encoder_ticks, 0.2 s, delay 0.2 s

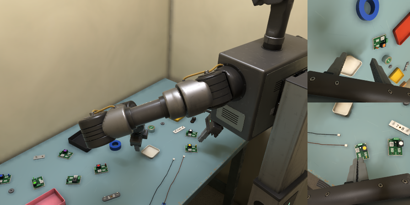R joints 11 10 -75 128 -4 -94 33, 258 64 79, 32 38 -87, 76 -66 -1, 2. L joints 58 63 -89 121 -44 -29 -7, 428 301 65, 32 -27 -91, 62 -67 41, 62. Torso joints 813. Base. Camera -436 889 954, 66 -52 -54, -61 -79 1
2174,2160,1198,3505,2000,973,2423,2,2705,2770,1031,3427,1546,1715,1973,62,813,0,0,2048

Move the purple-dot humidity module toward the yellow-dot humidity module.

2171,2157,1205,3510,2005,965,2410,0,2694,2825,1061,3323,1616,1735,1793,62,813,0,0,2048
